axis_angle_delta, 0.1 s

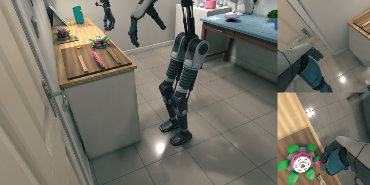R 376 -570 963, 53 50 -69, -73 -15 -67, 0, tips 21 49 153, 34 67 154, 9 66 154. L 418 351 1149, -29 0 -96, -96 0 29, 119, tips 22 14 152, 30 -130 154, 6 -130 154. Base. Camera 780 1089 1398, -30 -77 -56, -91 41 -7

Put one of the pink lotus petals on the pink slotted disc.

right position: -0.6 -0.5 -1.9; rotation: 0.00 0.11 -0.99 4.5; gripper: 0.0; thumb: 0.1 0.5 -0.1; index: -0.1 -0.2 0.0; middle: 0.0 -0.3 -0.1
left position: 0.0 0.0 -0.1; rotation: 0.34 0.92 -0.19 0.1
base: 0.0 0.0 0.0
